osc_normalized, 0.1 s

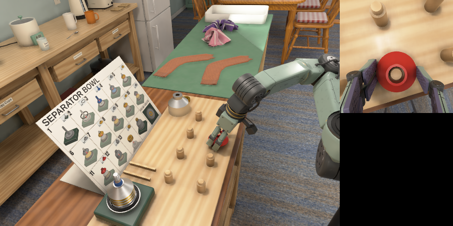R 564 -95 37, 34 -10 -94, -27 -96 0, 69. Base. Camera 418 532 648, 37 -70 -61, -91 -40 -9

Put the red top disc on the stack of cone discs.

[0.006, 0.009, 0.069, 0.000, 0.000, 0.006, -0.02, 0.000, 0.000, 0.000]
